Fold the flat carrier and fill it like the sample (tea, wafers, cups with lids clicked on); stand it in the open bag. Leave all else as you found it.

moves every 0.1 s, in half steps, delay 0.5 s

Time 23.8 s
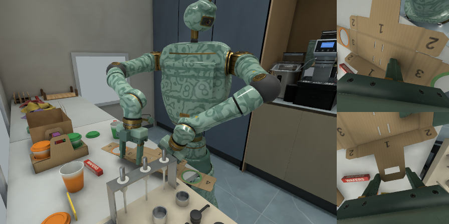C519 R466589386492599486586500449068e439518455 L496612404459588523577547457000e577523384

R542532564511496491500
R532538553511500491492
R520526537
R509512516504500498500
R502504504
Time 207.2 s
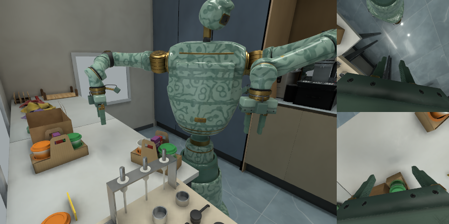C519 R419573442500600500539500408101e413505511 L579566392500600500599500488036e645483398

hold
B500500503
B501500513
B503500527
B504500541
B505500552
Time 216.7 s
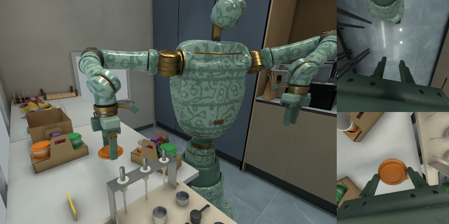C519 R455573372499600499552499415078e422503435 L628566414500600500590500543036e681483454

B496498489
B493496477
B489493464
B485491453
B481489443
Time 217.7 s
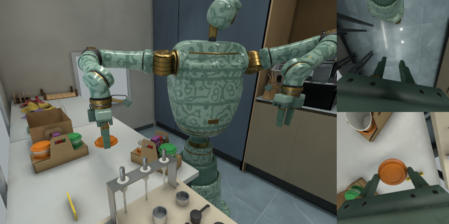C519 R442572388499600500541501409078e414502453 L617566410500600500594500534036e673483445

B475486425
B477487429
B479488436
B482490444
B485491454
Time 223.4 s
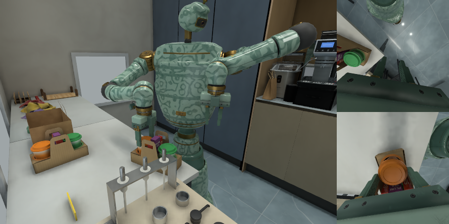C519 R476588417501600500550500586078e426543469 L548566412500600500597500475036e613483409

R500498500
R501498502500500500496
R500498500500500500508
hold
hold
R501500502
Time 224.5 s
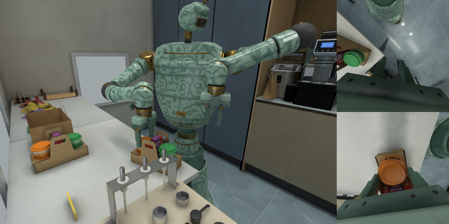C519 R475589416501600500550500586078e426544469 L548566412500600500597500475036e613483409

R500490500
R500482500
R501478502
R501480502
R500486500
hold
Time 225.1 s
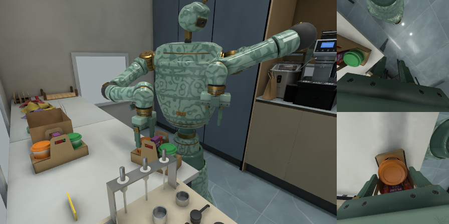C519 R475589417500600500550500586087e426543468 L548566412500600500597500475036e613483409

hold
hold
R499500503500500500497
R498500501500500500496
hold
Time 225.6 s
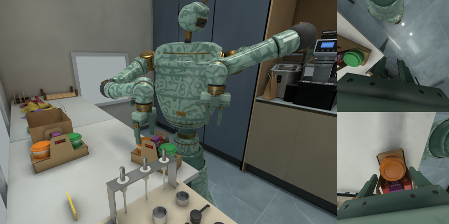C519 R476584417500600500550500586087e425540467 L548566412500600500597500475036e613483409

R500498500500500500497
R501498502
R501500502500500500497
hold
R500500500500500500497
hold
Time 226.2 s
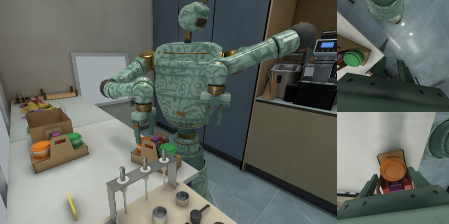C519 R475584417500600500550500586080e425540467 L548566412500600500597500475036e613483409

R501498502500500500497
hold
R498498501500500500497
hold
hold
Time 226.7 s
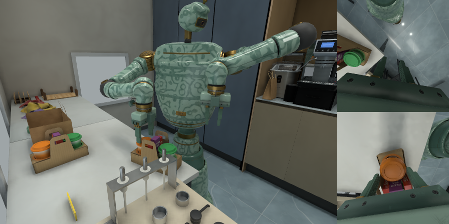C519 R475584417500600500550500586074e425540467 L548566412500600500597500475036e613483409

R501500502500500500497
hold
R499500503500500500497
hold
R498500501500500500497
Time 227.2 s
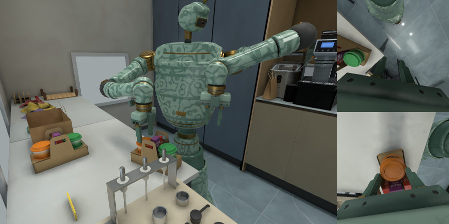C519 R475584417500600500550500586068e425540467 L548566412500600500597500475036e613483409

R500498500
R500498500500500500497
hold
R501500502500500500497
hold
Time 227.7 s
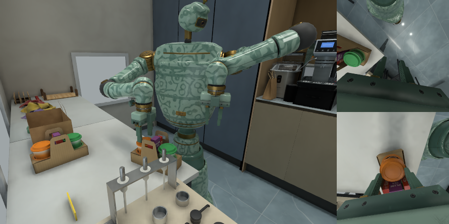C519 R475584417500600500550500586059e425540467 L548566412500600500597500475036e613483409

R500500500498500501497
hold
R501498502500500500497
hold
R500498500500500500497
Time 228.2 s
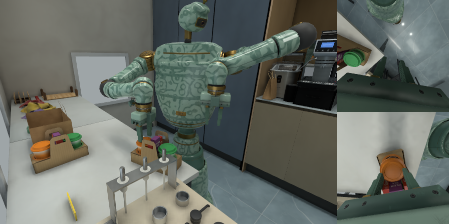C519 R475584417500600500550500586053e425540467 L548566412500600500597500475036e613483409

R500500500
R500500500500500500497
R499502503
R499506503500500500497
R501512502
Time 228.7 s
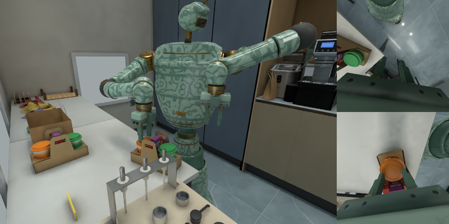C519 R475584417500600500550500586044e425540467 L548566412500600500597500475036e613483409

R500514500500500500497
R500512500
R500512500
R500514500
hold
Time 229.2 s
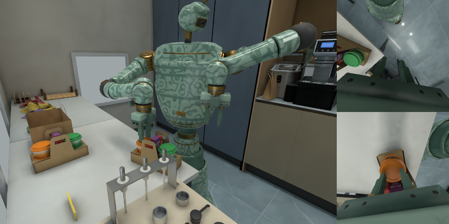C519 R475585417500600500550500586038e425540468 L548566412500600500597500475036e613483409

hold
R500498500
R500480500500502500503
R502450499
R504426500500500500519e494452481
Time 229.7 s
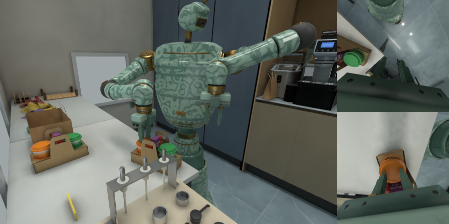C519 R475586417500600500550500586035e425541468 L548566412500600500597500475036e613483409

R511420494
R517430489500500500533
R525454484
R533480482500500500525
R539506480
R539520479
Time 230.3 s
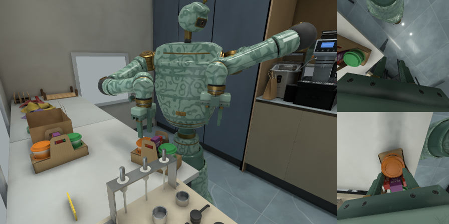C519 R475577417500600500551500586055e424535465 L548566412500600500597500475036e613483409

R526528485500500500500
R515528494e520528498
R506518499
hold
hold
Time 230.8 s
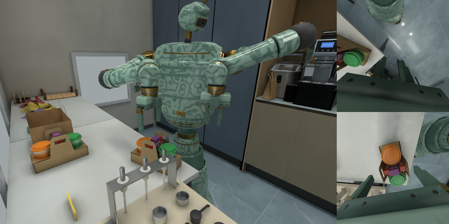C519 R483568412500600500551500586110e429527458 L548566412500600500597500475036e613483409

hold
hold
R501510502
R503524501
R503536501
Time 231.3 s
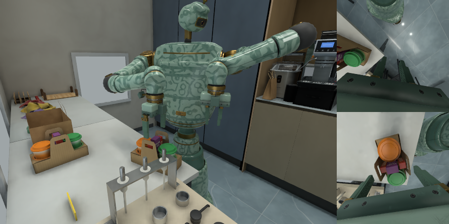C519 R487573410500600500551500586110e434532457 L548566412500600500597500475036e613483409

R501542502
R501538502
R501530502
R501516502
R500504500499498498500
hold
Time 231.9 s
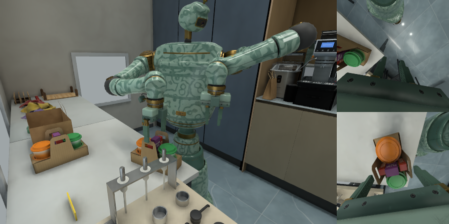C519 R487579410500600500551500586110e435535458 L548566412500600500597500475036e613483409

hold
hold
R501500502500502500487
hold
hold
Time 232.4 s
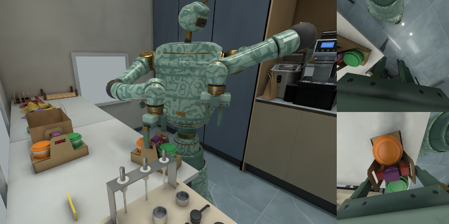C519 R487584410500600500550500587110e436539459 L548566412500600500597500475036e613483409

hold
hold
hold
R500498500500500500497
R500498500500500500496
R500498500500500500497
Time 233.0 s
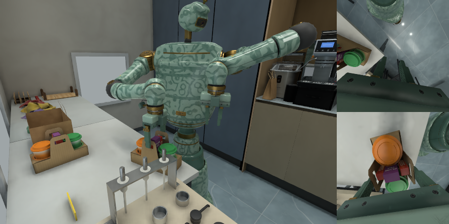C519 R487585410500600500551500586097e435540460 L548566412500600500597500475036e613483409

hold
R501500502500500500497
hold
R501500502500500500497
hold
R498498501500500500497
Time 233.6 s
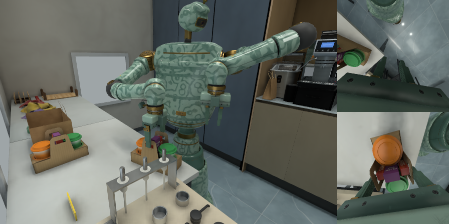C519 R487584410500600500551500586091e436539460 L548566412500600500597500475036e613483409

hold
hold
hold
hold
hold
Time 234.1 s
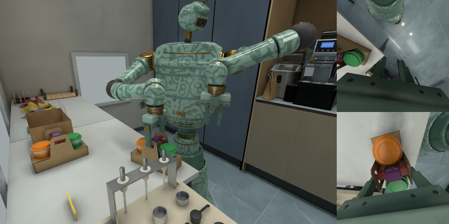C519 R487584410500600500551500586085e436540460 L548566412500600500597500475036e613483409

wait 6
R501492502
R501484502
R500472500
R500462500e497480490
R500448500
R497438499500502500500
R488424500500508500500
R480416502500516500500
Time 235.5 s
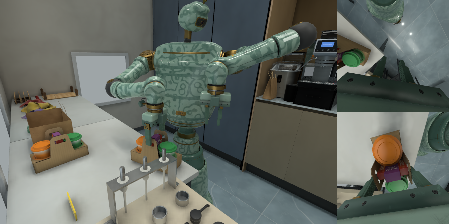C519 R487582410500600500551500586085e435538459 L548566412500600500597500475036e613483409

R471406502500524500500
R465402503501530502500e474418503
R463398502501532502500
R460400502500534500500
R449406503500544500500
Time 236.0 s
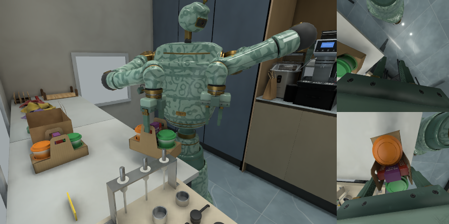C519 R486566410500600500554500584085e432528456 L548566412500600500597500475036e613483409

R435420506500558500500
R417446507500574500500e460444543
R402470509501586502500e455462550
R396486510501590502500e456474552
R393492509501592502500
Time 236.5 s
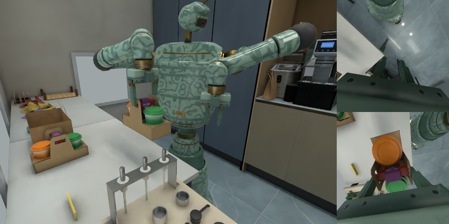C519 R476540411500600500576500564085e425505458 L548566412500600500597500475036e613483409

R394496511501594502500
R392498512499594503500
R393498509499592503500
R393500509501594502500
R396500510500594500500
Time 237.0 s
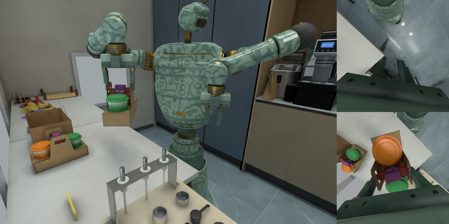C519 R452529413500600500600500495085e414491470 L547566412500600500597500475036e613483409

R394498511499594503500
R394500511499594503500
R394502511499594503500
R394506511499594503500
R396510510501592502500
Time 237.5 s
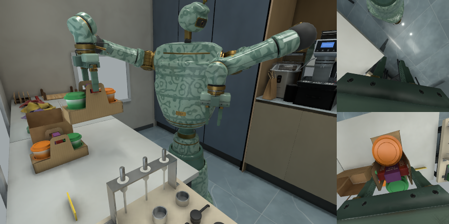C519 R423530415501600501560500420085e406486483 L548566412500600500597500475036e613483409

R397516511501592502500
R402522513500586504500
R408524528500566504500
R416522546499544503500
R424520565500522500500
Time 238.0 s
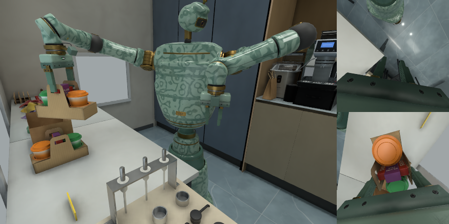C519 R394531418501600500475500403085e403485488 L548566412500600500597500475036e613483409

R431514574
R438512578
R438510578
R441510571
R449510565
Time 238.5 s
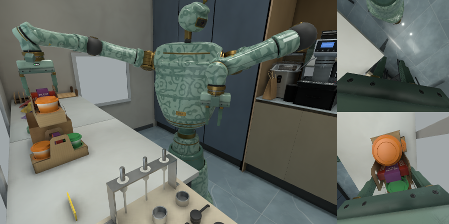C519 R369537425501600500424501436085e403488488 L548566412500600500597500475036e613483409

R458508553
R468506541
R479502528
R488500516
R495500507
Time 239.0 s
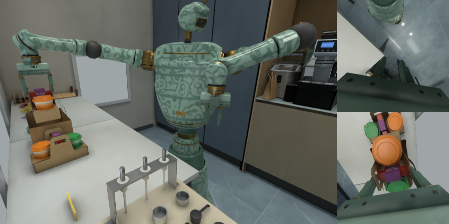C519 R352541445501600500423501436085e397492500 L547566412500600500597500475036e613483409

R499498503
hold
hold
hold
hold
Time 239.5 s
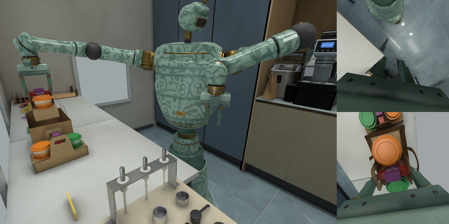C519 R345542454501600500423501436085e396494504 L547566412500600500597500475036e613483409

R502500504
R502502508
R501502511
R501502511
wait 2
R501504502
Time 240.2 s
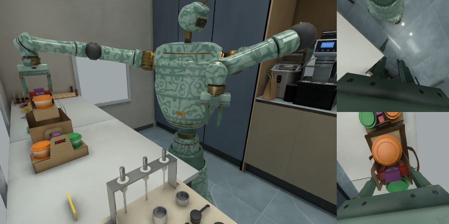C519 R345542454501600500423501436085e395494504 L547566412500600500597500475036e613483409

R501514502
R499528503
R501542502
R501556502
R501562502
